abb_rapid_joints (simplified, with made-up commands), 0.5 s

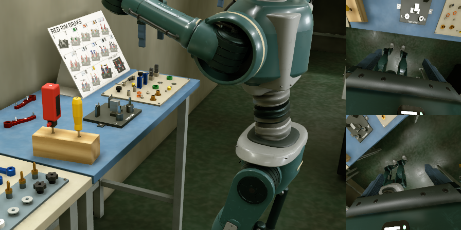R joints 26 114 6 122 -49 100 -133, 269 -350 405, 3 8 -100, -23 -97 -9, 110. L joints 109 7 -91 87 -71 92 -100, 414 -45 315, 0 0 -100, 0 -100 0, 110. Torso joints 485. Base. Camera -380 1363 734, 41 -82 -39, -89 -46 4
T_ROB_R: MoveAbsJ [25.9,114.1,6.4,122.5,-49.3,99.9,-132.9], v10, fine, tool0;
T_ROB_R: g_MoveTo 110.0;
T_ROB_L: MoveAbsJ [109.1,6.8,-90.9,86.5,-71.1,92.5,-100.0], v10, fine, tool0;
T_ROB_L: g_MoveTo 110.0;
Set_torso [485.0];
Set_base [0.0,0.0,0.0];

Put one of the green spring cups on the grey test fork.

T_ROB_R: MoveAbsJ [41.0,106.1,-14.7,120.8,-55.7,97.5,-119.3], v200, fine, tool0;
